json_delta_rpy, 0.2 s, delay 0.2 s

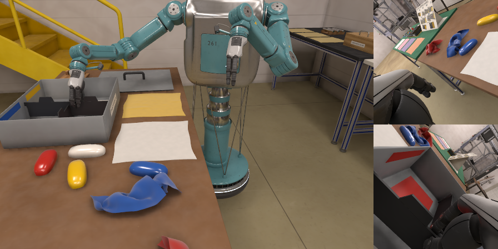R 561 -551 68, 15 -11 -98, 96 27 11, 0, tips 15 39 124, 21 51 126, 4 53 125. L 521 67 212, 0 0 -100, -100 0 0, 96, tips 15 12 123, 21 -106 124, 4 -106 125. Base. Camera 1447 83 510, -86 -17 -48, -19 98 0

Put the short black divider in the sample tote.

{"right": {"position": {"x": 0.0, "y": 0.4, "z": -4.3}}}
